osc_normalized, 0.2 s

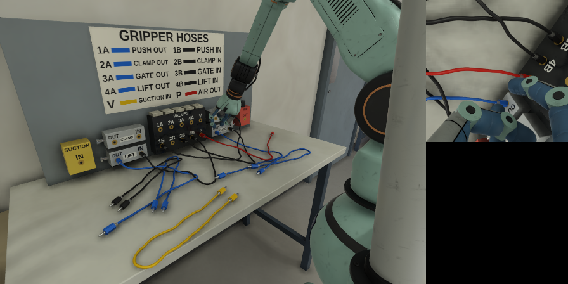R 555 -87 131, 46 2 -89, 89 1 46, 33, tips 0 28 102, 20 12 147, -19 12 147. Base. Camera -104 485 413, 72 -58 -37, -63 -78 -1

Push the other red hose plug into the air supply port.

[-0.041, 0.002, 0.026, 0.000, 0.000, 0.000, 0.53, 0.000, 0.000, 0.000, 0.000, 0.000, 0.000, 0.000, 0.000, 0.000, 0.000, 0.000, 0.000]
